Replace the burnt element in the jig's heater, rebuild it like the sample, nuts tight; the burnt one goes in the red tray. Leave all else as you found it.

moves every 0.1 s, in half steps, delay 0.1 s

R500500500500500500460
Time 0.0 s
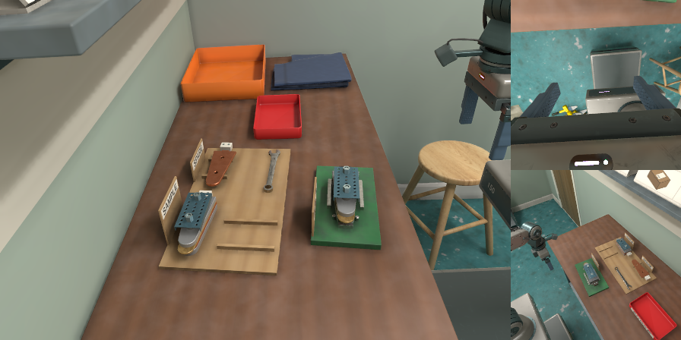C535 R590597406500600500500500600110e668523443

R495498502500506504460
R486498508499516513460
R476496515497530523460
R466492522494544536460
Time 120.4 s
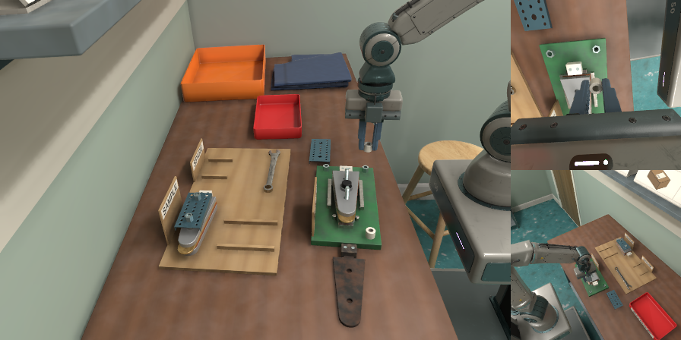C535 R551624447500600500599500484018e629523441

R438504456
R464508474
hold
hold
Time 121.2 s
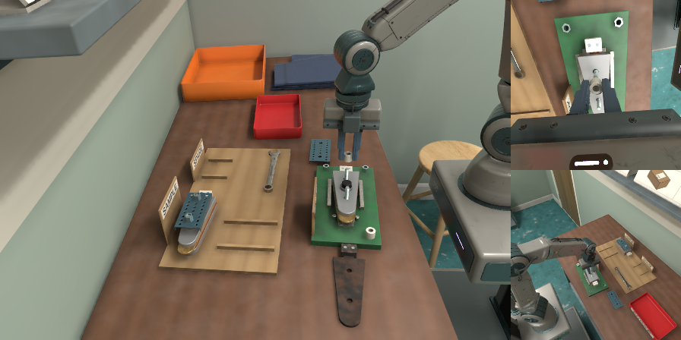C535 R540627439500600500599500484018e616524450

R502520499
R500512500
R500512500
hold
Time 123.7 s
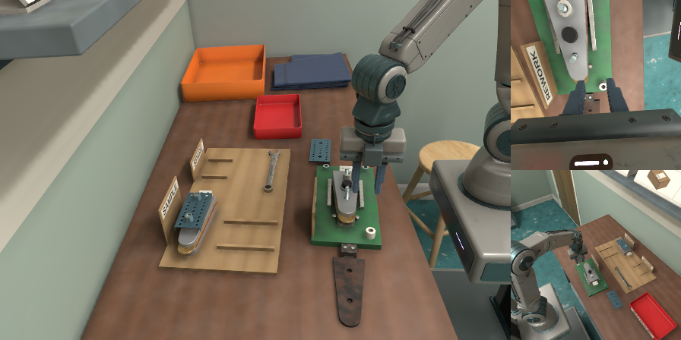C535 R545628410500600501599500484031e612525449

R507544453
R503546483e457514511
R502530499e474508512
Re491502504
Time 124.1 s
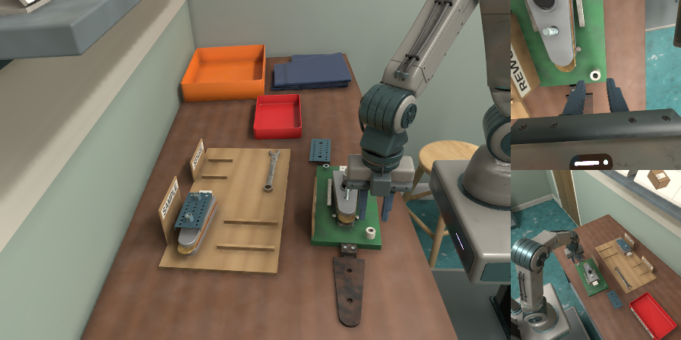C535 R546637402500600501599500484031e600528450

hold
hold
hold
hold
R500520500
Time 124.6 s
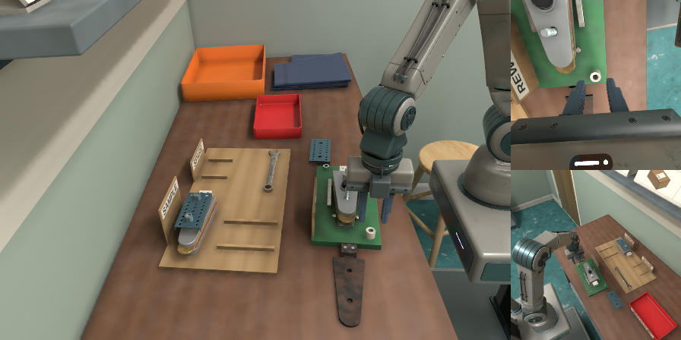C535 R546637402500600501599500484031e600528450

R499542503
R498548501
R500538500
R502524499
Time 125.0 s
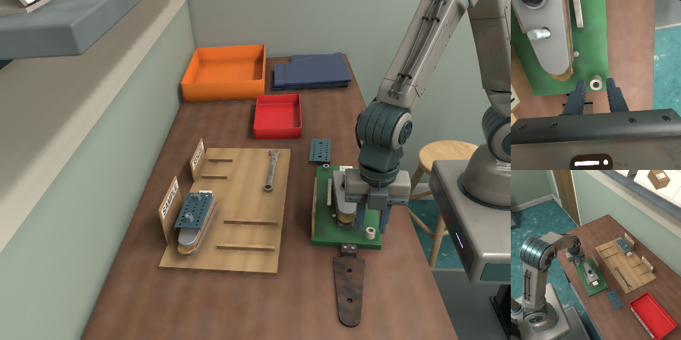C535 R546645402500600501599500484031e595530450

hold
hold
R500500500498500501481
hold
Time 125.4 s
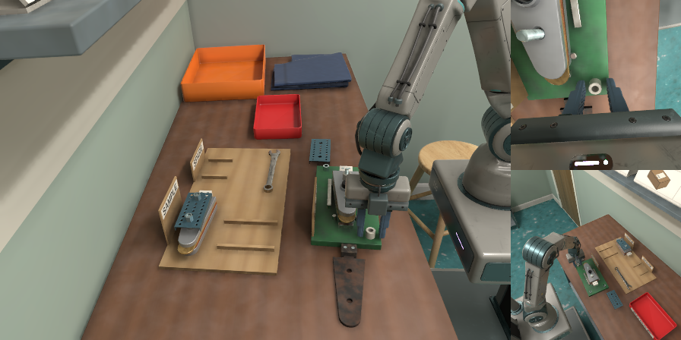C535 R546647402500600500599500484030e593531450

hold
hold
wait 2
R500470500
R498440501
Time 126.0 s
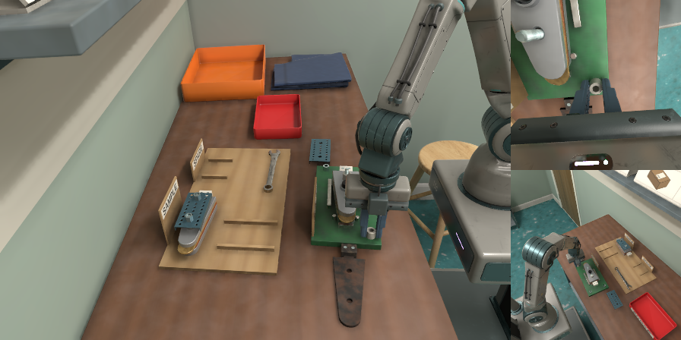C535 R546646402500600500599500484018e593531450

R501418502
R500414504
R490420522
R480436544
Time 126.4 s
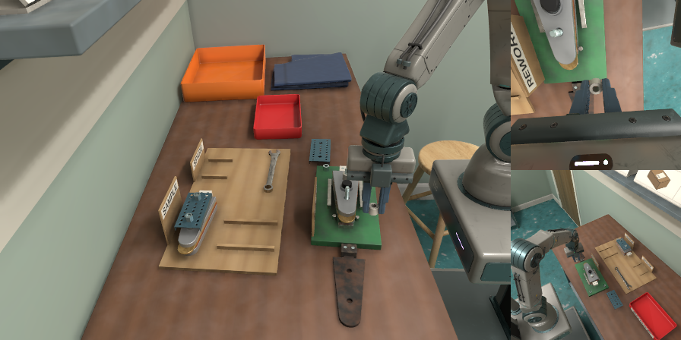C535 R545627404499600500599501484018e608526448

R470464570
R467490583
R469506573502500499500
R477510552
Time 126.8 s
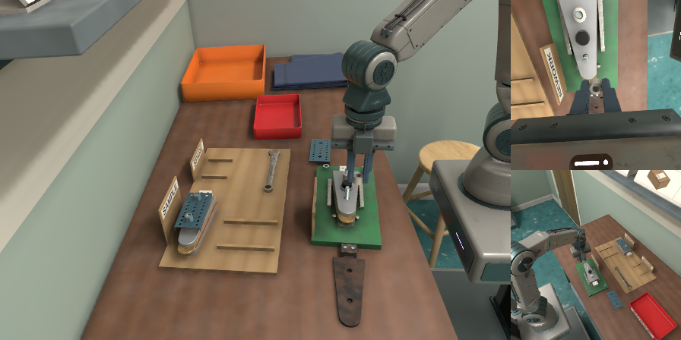C535 R540623417500600499599500484018e612525449

R488508527
hold
hold
hold
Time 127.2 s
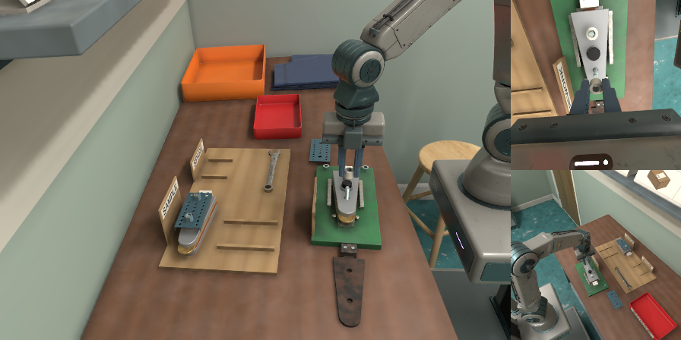C535 R538624422500600500599500484018e610525451

R501520502e486504513
R501540502
R499536503
R500520500
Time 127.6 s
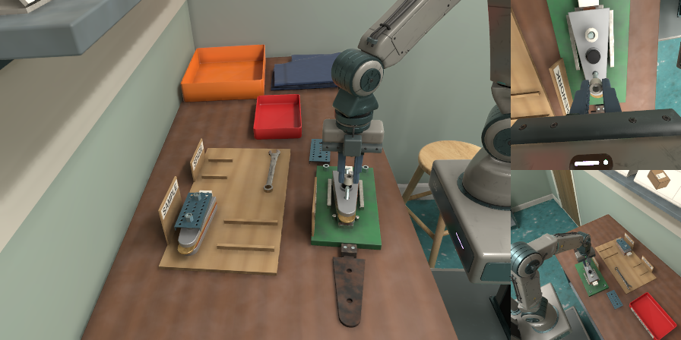C535 R538630423500600500599500484018e608526453

R500512500
R500512500
hold
hold
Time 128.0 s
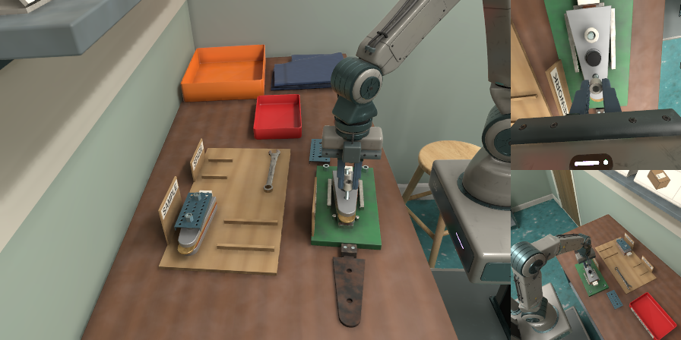C535 R538632423500600500599500484018e605527454

hold
R501524502
R500544500
R500536500
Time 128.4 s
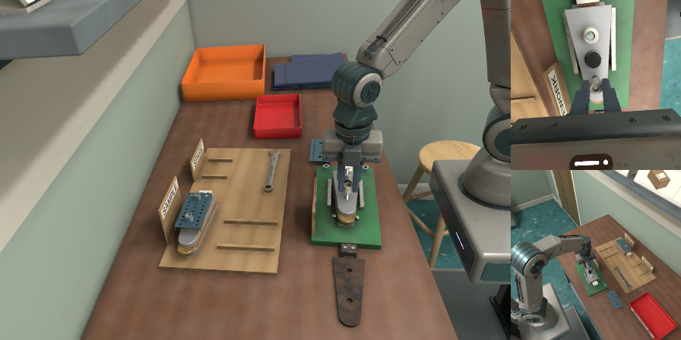C535 R538637423500600500599500484018e602528455

R500512500500500500510
hold
hold
hold
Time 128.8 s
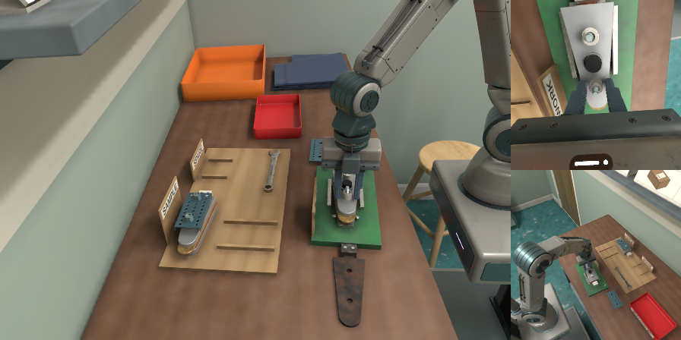C535 R538638423500600500599500484028e601528456

hold
R500500500
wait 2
R500470500
R499444494
R497442464
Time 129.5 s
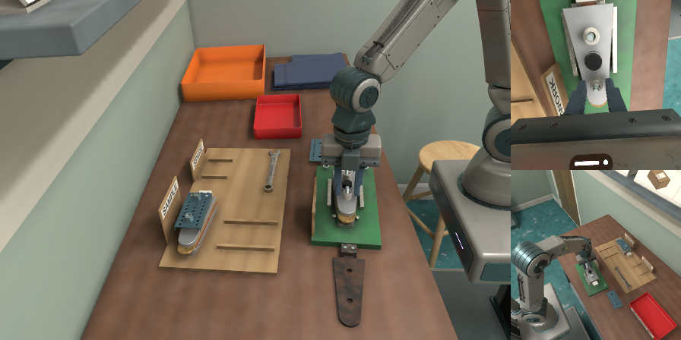C535 R538634423500600500599500484028e602528455

R490460430500500500535
R485480404e455514494
R484494393e435522492
R485500390e430526481
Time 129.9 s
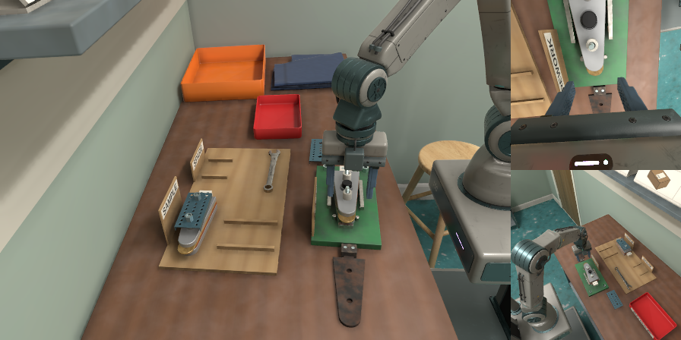C535 R536627407500600500599500484063e601528452

R485502390e431528470
R485502390e434532462
R485508395e436536455
R488536415
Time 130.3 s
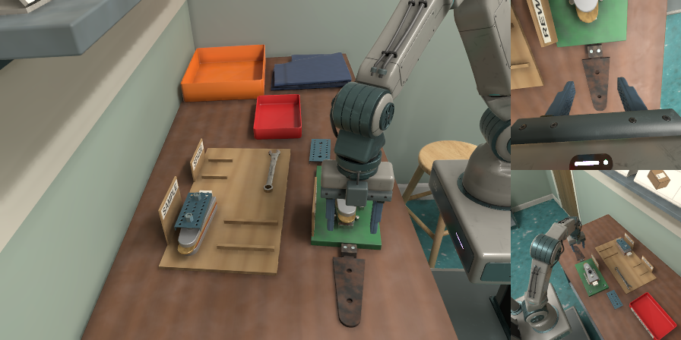C535 R532627383500600501599500484063e586534446

R492564442
R496574471
R499564492
R501538502
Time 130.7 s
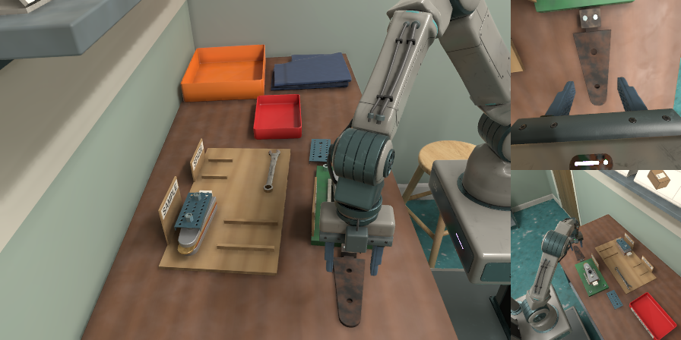C535 R531640373500600501599500484063e575541438

hold
hold
hold
R501518502
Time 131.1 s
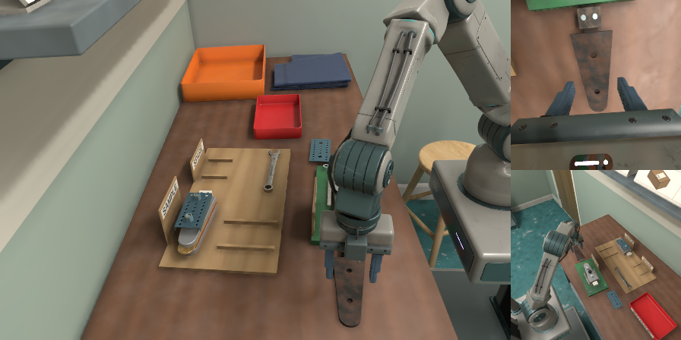C535 R531643373500600500599500484063e573543437

R501536502
R501540502
R500532500
R500520500
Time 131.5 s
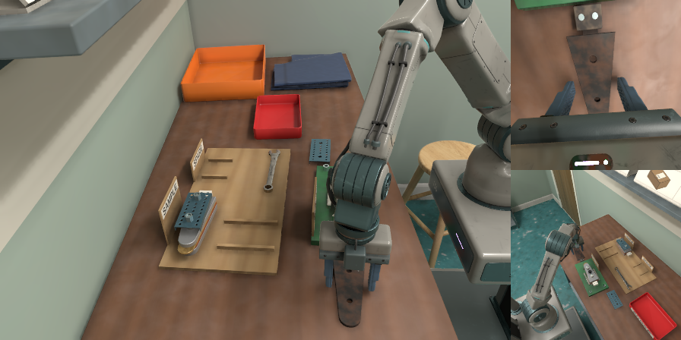C535 R531650373500600500599500484063e571544436

Re502500490
hold
R500500500
hold
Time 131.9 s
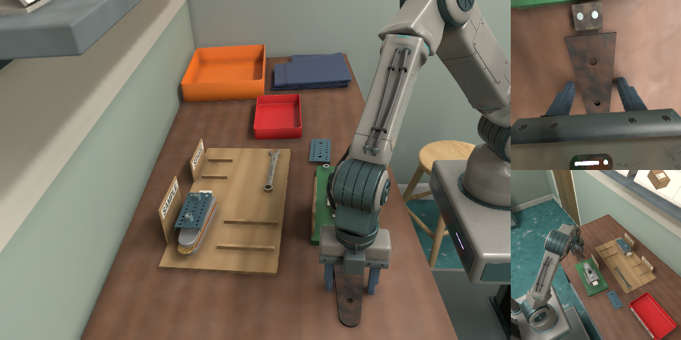C535 R531652373500600500599500484063e571545435

R500500500500500500483
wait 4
R500500500500500500496
hold
hold
R500480500
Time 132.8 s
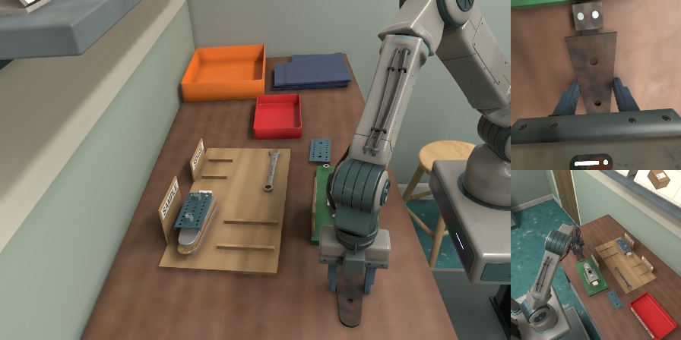C535 R531652373500600500599500484050e571545435

R500458500
R501426502
R500406504500498500500
R496404521
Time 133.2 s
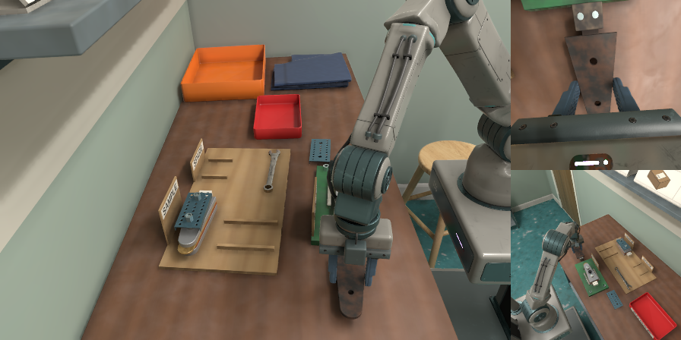C535 R531643373500600500599500484050e575542436

R492420545500498500500
R486454576500498500500e536476545
R485484597
R481498609500498500500
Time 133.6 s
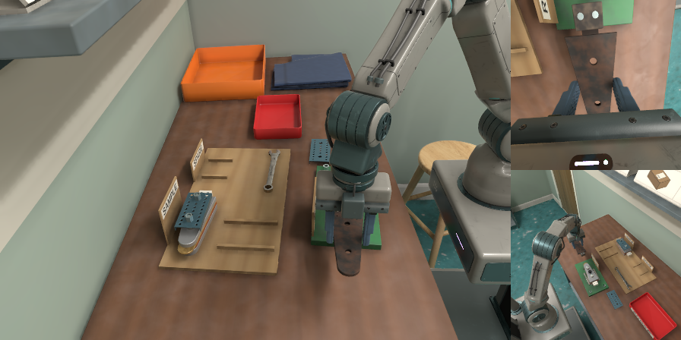C535 R529627382499600500599501485050e584535443

R483498609
R483498609502498499500
R481500609502498499500e521490537
R482500611502498499500e519492537
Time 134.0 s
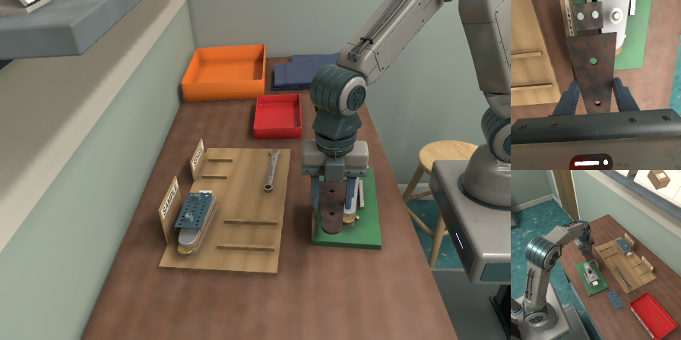C535 R526627405500600500599500487050e591532451

R482498611500498500500
R483498609500498500500
R481500608
R481500609502498499500
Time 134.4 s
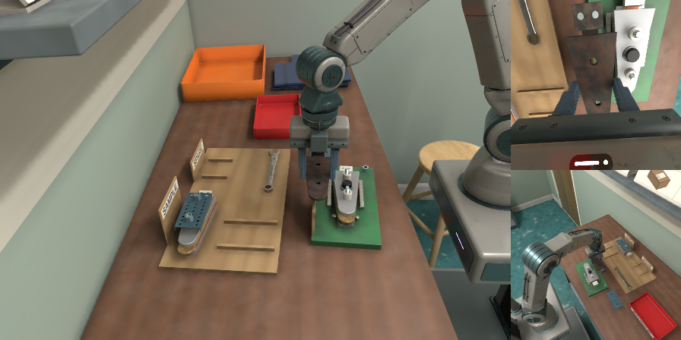C535 R522627429500600499599500488050e596530458

R481498609
R483498609e502506539
R483500609501498502500
R481500609
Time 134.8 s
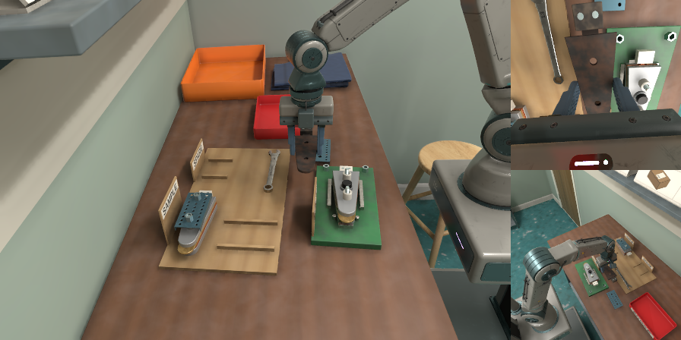C535 R518627452500600500599500489050e596531465

R483498609502498499500
R483498609502498499500
R481500609e490520546
R483500609500498500500e488524551
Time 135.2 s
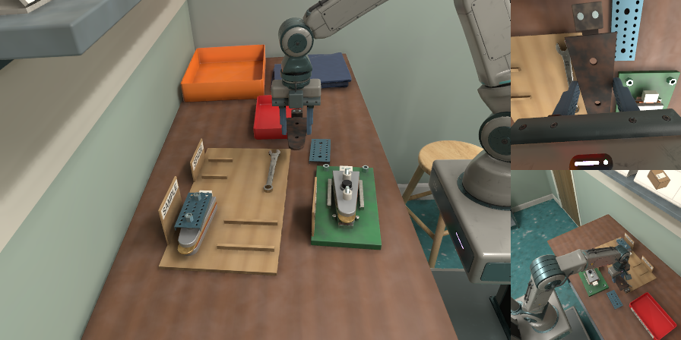C535 R514627475500600500600500491050e595534473

R483500609e487526550
R483498609e486526546
R482498607503498501500e484530547
R483500609
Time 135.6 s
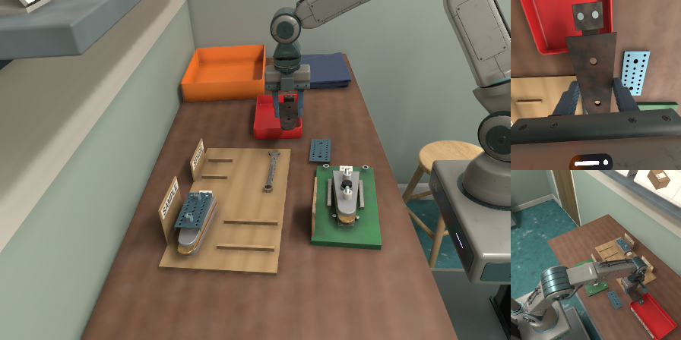C535 R511627498500600499600500492050e592539484

R483500609500498500500
R482504607500498500500
R483512602
R488530571
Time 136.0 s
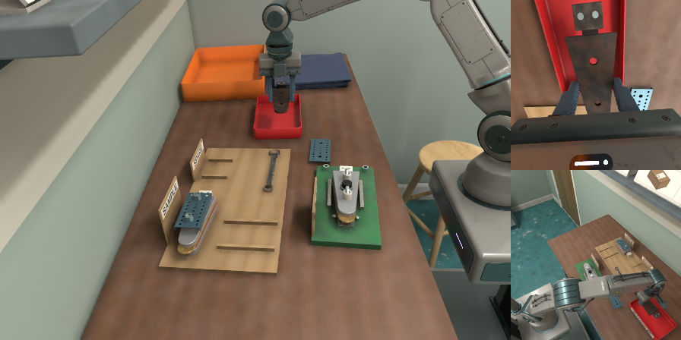C535 R507628521500600499600500494050e588547495

R495542537503498501500
R499530512
hold
R499500498500500500500
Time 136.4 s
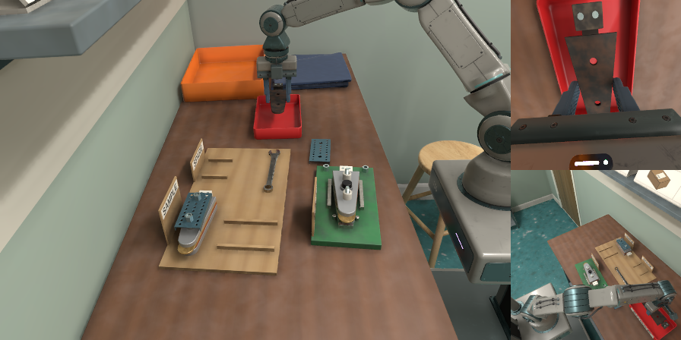C535 R506634532500600500600500495050e585553500

hold
R500502500
R500518500
R498540501e496514515
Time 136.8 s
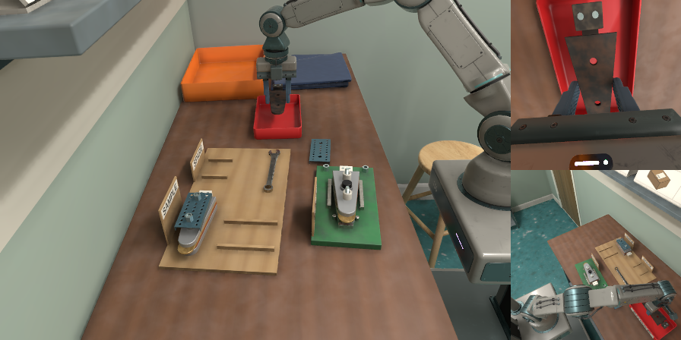C535 R505635532500600500600500495050e584554500

R498560501
R500566500
R501552497
R499532498
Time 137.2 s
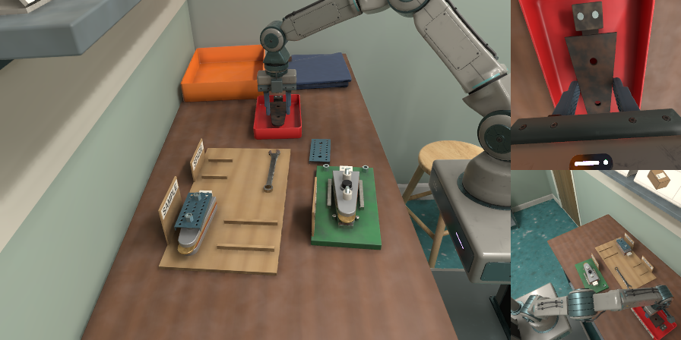C535 R505646532500600500600500495050e583557503

R500514500
R500506500500500500510
hold
hold
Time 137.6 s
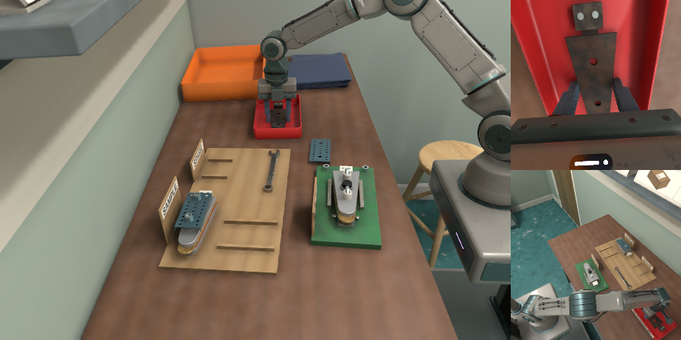C535 R505651532500600500600500495059e582559504

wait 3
R500486500
R500468500
R500452500
R500444500
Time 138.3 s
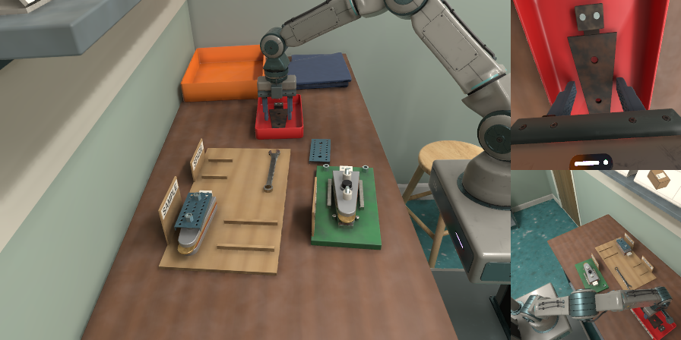C535 R505647532500600500600500495060e582558503

R502424499500502500500
R507410490500504500507e520472482
R523430459500504500500e533456472
R542462428500504500500e546442457
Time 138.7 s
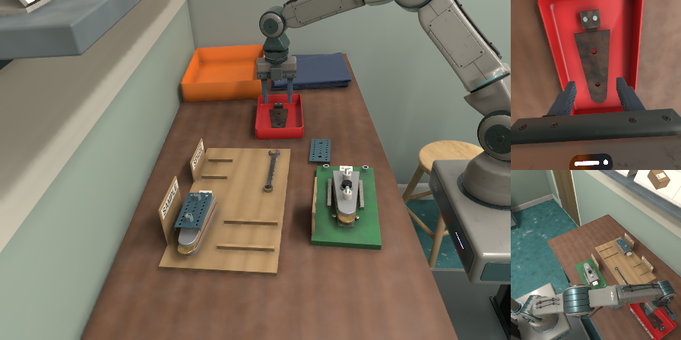C535 R506632531500600500600500494060e585553500

R554484410500504500500e551438448
R556494405500504500500
R556500405499504498500
R556500405497504499500
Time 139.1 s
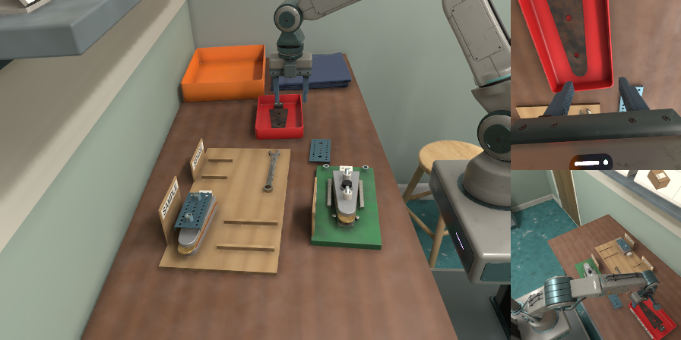C535 R516627514500600501600501491067e596540489

R554500405498504501500
R554506410500504500500
R545532425499506498500
R533558446
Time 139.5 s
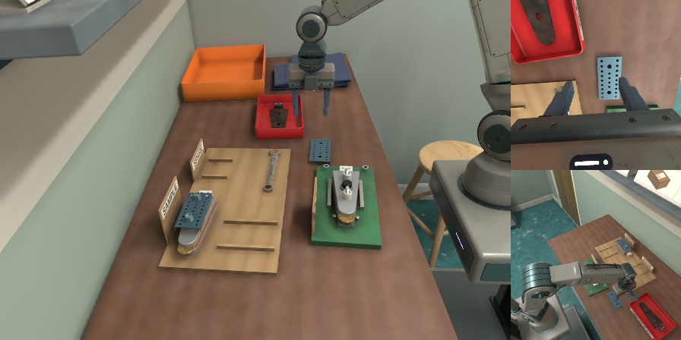C535 R527628493499600501599501488067e605531475

R515570471497504499500e486508513
R504562489500504500500e478514525
R500538500
hold
